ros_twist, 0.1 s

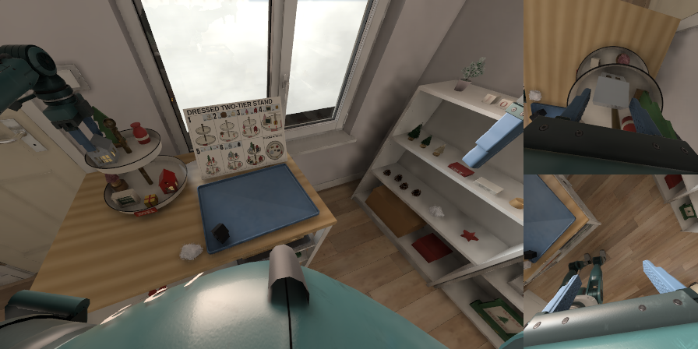R 328 -332 424, 0 0 -100, 0 -100 0, 110. L 504 572 271, 0 1 -100, 90 43 1, 69. Base. Head 6 46. Camera 110 8 583, 69 7 -72, 11 -99 0

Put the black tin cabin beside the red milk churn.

right_twist: {linear: {x: 0.000, y: 0.000, z: 0.000}, angular: {x: 0.00, y: 0.00, z: 0.00}}
right_gripper: {position: 0.110}
left_twist: {linear: {x: -0.005, y: -0.007, z: 0.078}, angular: {x: 0.00, y: 0.00, z: 0.00}}
left_gripper: {position: 0.069}
cmd_vel: {linear: {x: 0.000, y: 0.000}, angular: {z: 0.00}}
head: {pan: 0.00, tilt: 0.00}
